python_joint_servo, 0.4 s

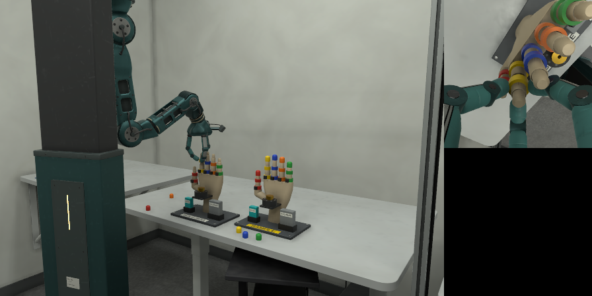R joints 36 -2 124 14 -85 161, 363 -171 222, 0 0 -100, -97 23 0, 18, tips 0 -19 152, 18 10 152, -10 6 149. Torso joints 790. Base. Camera -947 -744 459, 93 34 -14, 34 -94 0
arm.servo_j([0.624, -0.027, 2.166, 0.248, -1.485, 2.812])
arm.gripper.move(0.018)
arm.move_thumb(0.000, -0.019, 0.152)
arm.move_index(0.018, 0.010, 0.152)
arm.move_middle(-0.010, 0.006, 0.149)
torso.move(0.790)
base.move(0.000, 0.000, 0.000)

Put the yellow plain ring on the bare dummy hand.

arm.servo_j([0.625, -0.036, 2.146, 0.249, -1.456, 2.804])
arm.gripper.move(0.003)
arm.move_thumb(0.000, -0.014, 0.150)
arm.move_index(0.012, 0.006, 0.149)
arm.move_middle(-0.010, 0.005, 0.149)
base.move(0.000, 0.000, 0.001)
